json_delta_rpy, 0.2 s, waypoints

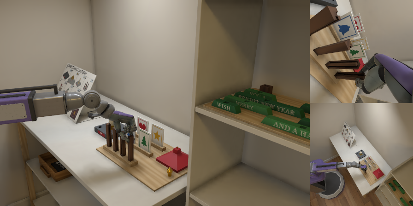R 744 -179 929, 15 -53 -83, 96 28 0, 0, tips 15 36 121, 16 63 122, 6 35 85, -8 31 77, -18 32 69. Base. Camera 371 -1199 1494, 41 84 -35, 90 -43 1

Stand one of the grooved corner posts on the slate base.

{"arm": {"position": {"x": 0.0, "y": 0.0, "z": 8.0}, "rotation": {"roll": -0.2, "pitch": -0.5, "yaw": 0.0}, "thumb": {"thumb_x": 5.0, "thumb_y": 34.5, "thumb_z": -18.7}, "index": {"index_x": 6.3, "index_y": -35.4, "index_z": -15.5}, "middle": {"middle_x": 0.0, "middle_y": -2.9, "middle_z": -6.6}, "ring": {"ring_x": 0.1, "ring_y": -1.6, "ring_z": -6.2}, "little": {"little_x": 1.9, "little_y": -1.6, "little_z": -6.8}}, "base": {"forward": -0.1, "left": 0.6, "turn_left": 0.0}}
